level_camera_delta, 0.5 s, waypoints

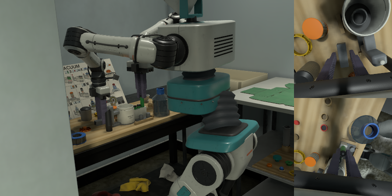R -47 382 1508, 0 100 0, 78 0 -63, 17. L -236 472 1435, 0 100 0, 53 0 -85, 42. Base. Camera 512, -1 25 97, 100 6 0

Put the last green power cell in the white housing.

R500538500500500500483 L500500500500500500500 B500500500
